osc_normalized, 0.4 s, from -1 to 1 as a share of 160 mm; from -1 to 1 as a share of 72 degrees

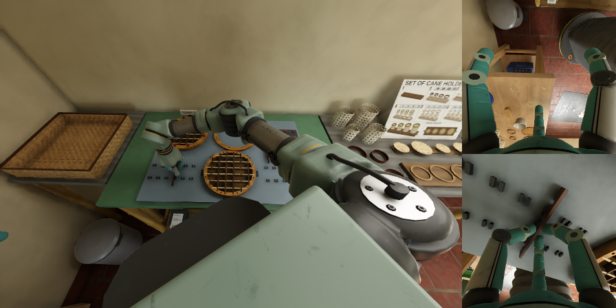R 537 -8 31, 0 0 -100, -53 -85 0, 12, tips 0 -14 147, 12 7 147, -12 7 147. L 359 402 316, 0 0 -100, 0 -100 0, 142, tips 0 82 147, 71 -41 147, -71 -41 147. Base. Head -30 53. Camera 90 -35 644, 52 -31 -80, -51 -86 0

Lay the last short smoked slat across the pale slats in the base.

[0.000, 0.000, 0.000, 0.000, 0.000, 0.000, 1.00, 0.000, 0.006, -0.001, -0.027, -0.020, 0.000, 0.038, -0.019, -0.001, 0.000, 0.000, 0.000, 0.000, 0.000, 0.000, -1.00, 0.000, 0.000, 0.000, 0.000, 0.000, 0.000, 0.000, 0.000, 0.000, 0.000, 0.000, 0.000, 0.000, 0.000]
